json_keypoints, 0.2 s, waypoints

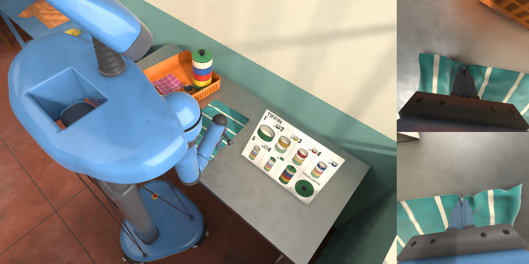R 426 -117 23, 1 0 -100, -100 -7 -1, 3. L 406 104 25, 0 0 -100, 100 8 0, 2. Base. Camera -238 -600 1298, 42 40 -81, 69 -73 -1
{"right": {"points": [424.8, -116.4, 143.4, 437.0, -115.7, 23.5, 414.4, -117.3, 23.4]}, "left": {"points": [405.8, 103.7, 145.3, 417.6, 104.9, 25.4, 395.2, 103.2, 25.3]}, "base": [0.0, 0.0, 0.000]}

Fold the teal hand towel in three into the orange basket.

{"right": {"points": [428.9, -118.3, 177.9, 441.3, -117.8, 58.0, 417.1, -119.3, 57.9]}, "left": {"points": [411.4, 103.9, 180.3, 423.8, 105.2, 60.3, 398.7, 103.2, 60.3]}, "base": [0.1, -0.4, 0.000]}
